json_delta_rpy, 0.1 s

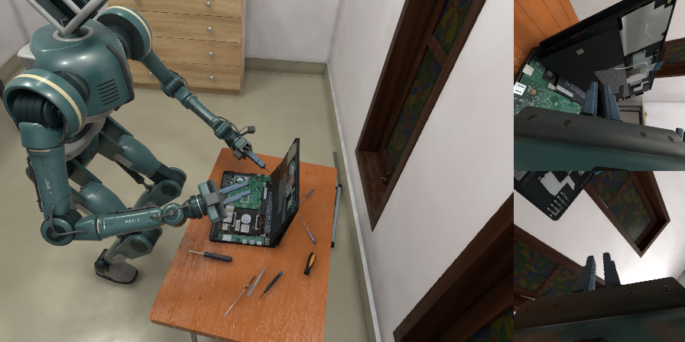R 555 -173 316, 84 50 21, -53 69 49, 14. L 557 134 124, 85 -44 -29, 2 -52 85, 9. Base. Camera 686 -828 1069, -11 70 -71, 98 20 5

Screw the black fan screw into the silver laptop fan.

{"right": {"position": {"x": 3.0, "y": -17.7, "z": -17.6}, "rotation": {"roll": 5.5, "pitch": 7.7, "yaw": -4.1}}, "left": {"position": {"x": 1.8, "y": 15.2, "z": 22.1}, "rotation": {"roll": -2.7, "pitch": -6.5, "yaw": 3.2}, "grip": 0.00}}
